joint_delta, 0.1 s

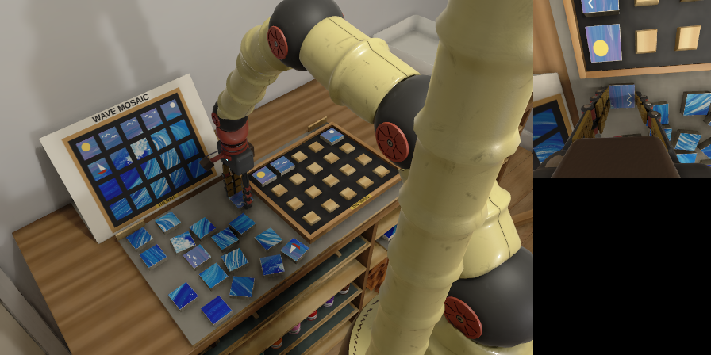R joints -15 42 30 71 0 36 87, 673 168 38, 1 1 -100, -95 -30 -1, 50. Torso joints 263. Base. Camera -160 341 940, 68 -20 -70, -33 -94 -5

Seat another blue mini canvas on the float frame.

R500492498504500506499495 B500500500
